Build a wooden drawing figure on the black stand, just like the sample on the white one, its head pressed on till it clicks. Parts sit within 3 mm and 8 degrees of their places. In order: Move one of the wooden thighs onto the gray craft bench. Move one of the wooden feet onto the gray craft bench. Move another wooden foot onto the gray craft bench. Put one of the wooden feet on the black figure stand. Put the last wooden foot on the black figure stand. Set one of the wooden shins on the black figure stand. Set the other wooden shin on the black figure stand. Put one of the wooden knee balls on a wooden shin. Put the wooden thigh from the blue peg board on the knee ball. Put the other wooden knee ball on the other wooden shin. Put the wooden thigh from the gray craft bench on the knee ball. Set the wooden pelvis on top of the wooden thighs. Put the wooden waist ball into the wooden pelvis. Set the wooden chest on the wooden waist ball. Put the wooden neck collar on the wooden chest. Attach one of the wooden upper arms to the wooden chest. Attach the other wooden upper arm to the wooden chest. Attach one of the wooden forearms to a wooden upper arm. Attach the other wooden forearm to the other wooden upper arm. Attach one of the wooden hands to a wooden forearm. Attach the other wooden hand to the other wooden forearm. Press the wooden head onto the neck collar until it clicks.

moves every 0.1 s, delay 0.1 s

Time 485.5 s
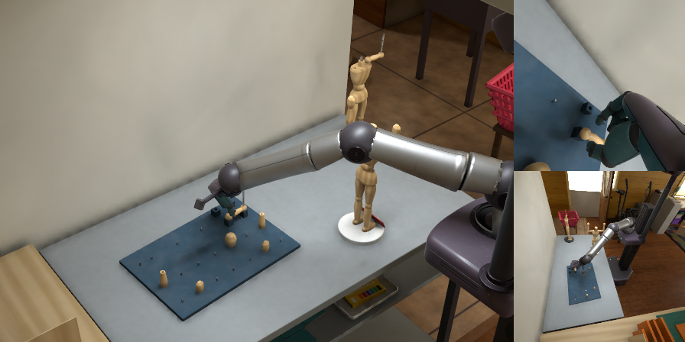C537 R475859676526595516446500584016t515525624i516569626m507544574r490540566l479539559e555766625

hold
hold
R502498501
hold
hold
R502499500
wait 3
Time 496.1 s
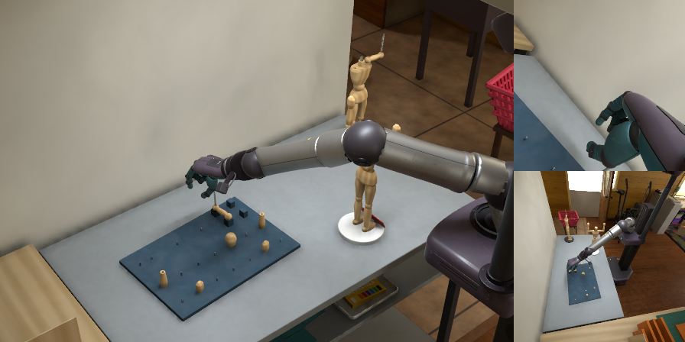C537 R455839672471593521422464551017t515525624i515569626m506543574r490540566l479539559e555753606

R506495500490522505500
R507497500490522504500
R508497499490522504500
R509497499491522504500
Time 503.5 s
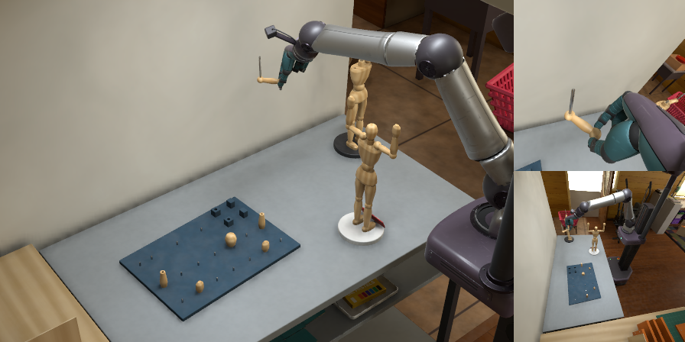C537 R514776714469595501503500600007t515531625i515561626m507545563r490542556l478542551e592710623

R551481551501477502500
R552486552501477502500
R552491552500477502500
R552496553500477501500
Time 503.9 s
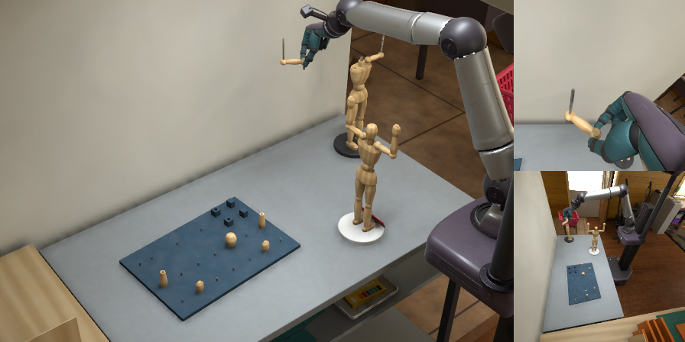C537 R531771731468595493477500597007t515531625i515561626m507545563r490542556l478542551e608707637

R552500553500477501500
R552505553500477502500
R552510552500477502500
R551516550500477502500
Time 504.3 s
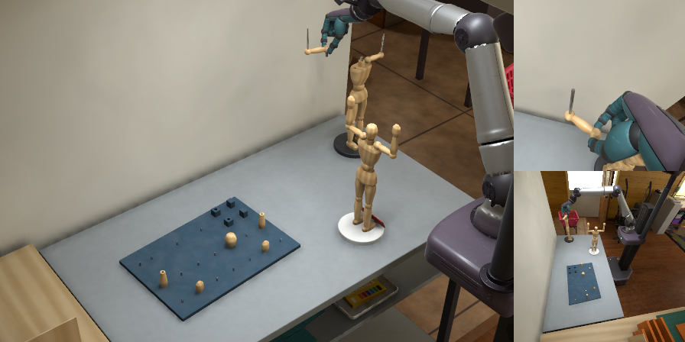C537 R548771748470594484452500588007t515531625i515561626m507545563r490542556l478542551e620713654

R549522549500477501500
R545531545499479501500
R539540540499481501500
R530543529499486501500
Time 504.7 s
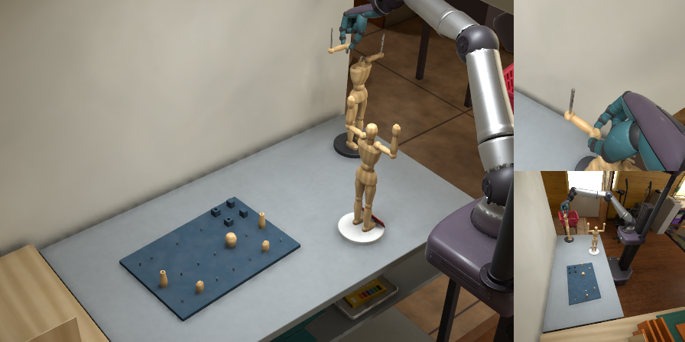C537 R564779764474594476432500573007t515531625i515561626m507545563r490542556l478542551e627731673

R519540517500491501500
R510529507
R504516501
hold
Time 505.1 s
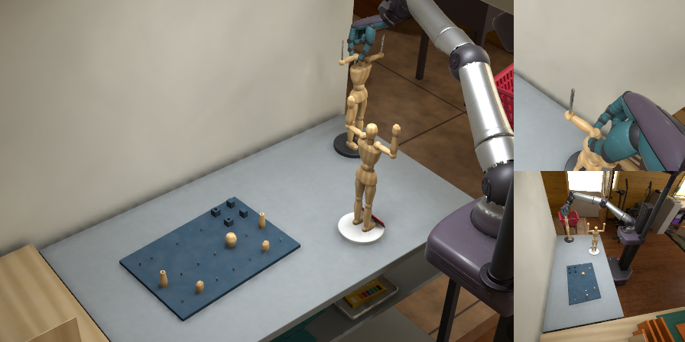C537 R570791770476593473424499565007t515531625i515561626m507545563r490542556l478542551e628749683

hold
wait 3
R500499498
R499499497
hold
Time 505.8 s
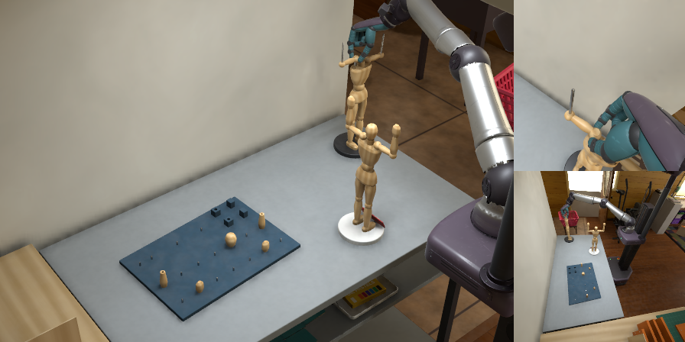C537 R570792770476593473424499565007t515531625i515561626m507545563r490542556l478542551e628749683

hold
hold
hold
R500499498500499500500
R500500498501499501500
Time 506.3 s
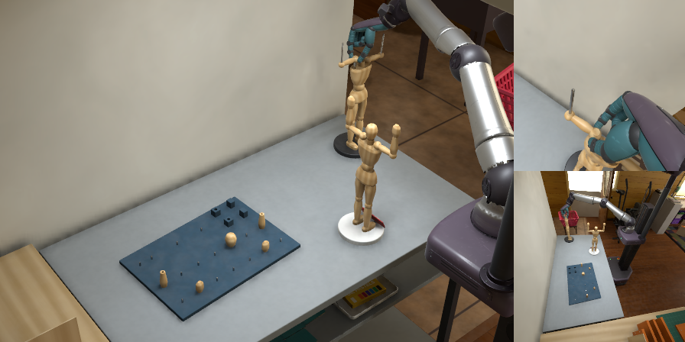C537 R570792770476593473424499565007t515531625i515561626m507545563r490542556l478542551e628749683

R500501498501498502500
R501502498
R501504498
R501505498
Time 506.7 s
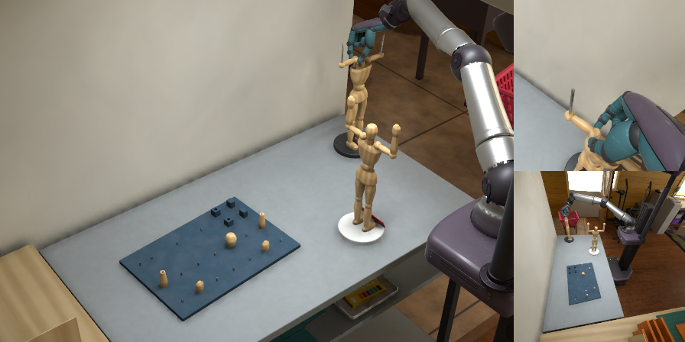C537 R570793770475593474423497564007t515531625i515561626m507545563r490542556l478542551e629749683

R500504498
hold
hold
hold
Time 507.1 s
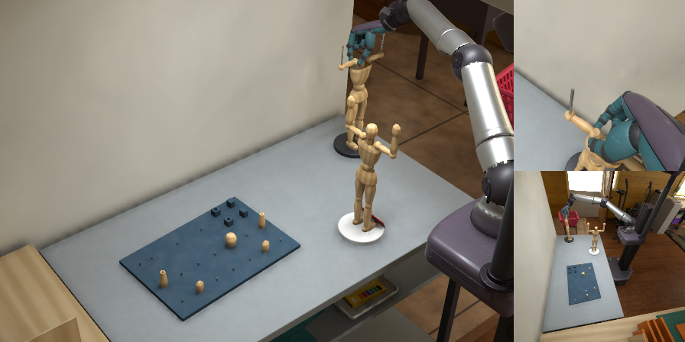C537 R570794770475593474423497564007t515531625i515561626m507545563r490542556l478542551e629749683

R501503499
R501506499
R501509498
R500508498
R500506498
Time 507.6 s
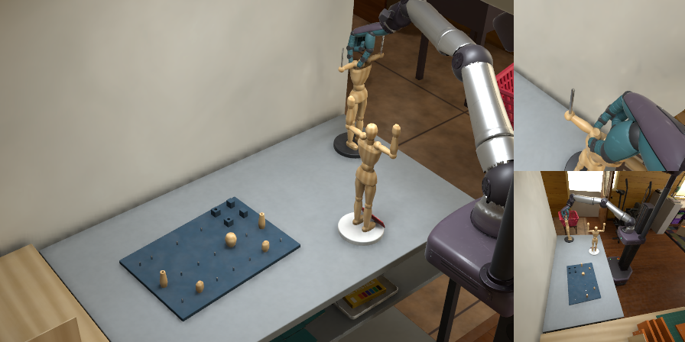C537 R570797770475593474423498564007t515531625i515561626m507545563r490542556l478542551e630749683

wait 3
R501499499t501511497i502488496
R501498499t500504499i500496499
Rt500499500i500501500
R500496498t500497500i500503500
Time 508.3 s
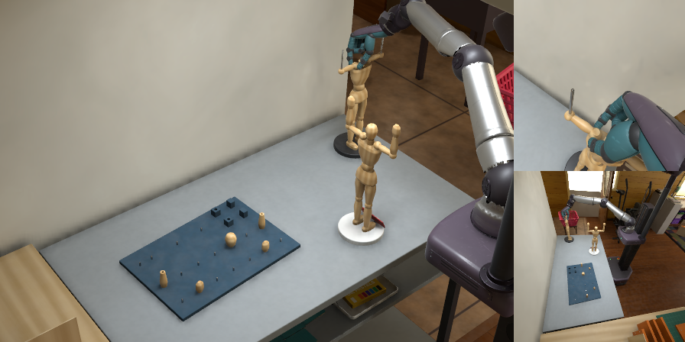C537 R570798770475593474423497564007t515531625i515561626m507545563r490542556l478542551e630749683

R500488498t500495500i499505500
R499476497t500494499i499507499m500500502r500500503l500498504
R495460492t500497500i500505500m500499507r500499504l500499503
R488449484i500502500m500499505r500498507l501498506
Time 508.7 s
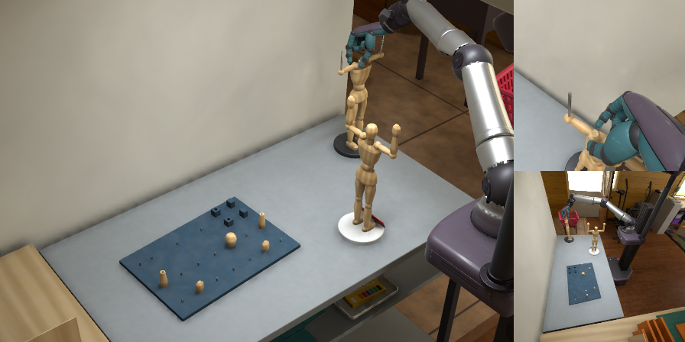C537 R570795770475593474423497564015t515526624i515566626m507545564r490542557l478541552e630748683

R478447473500499500500t500501500m500498505r500499504l501499504
R470452463m500499504r500501503l500500503
R463464454r500500502l500500502
R458473449500499500500r500499503
